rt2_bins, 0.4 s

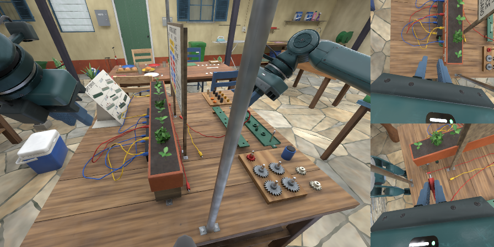R 519 -170 357, -4 61 -79, 99 11 3, 13. L 370 223 408, 51 1 -86, 0 -100 -1, 25. Base. Head 0 35. Camera 117 0 577, 82 0 -58, 0 -100 0

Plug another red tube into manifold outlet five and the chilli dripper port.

0 143 128 208 161 128 29 254 128 128 128 128 128 128 196 128 128 128 128 128
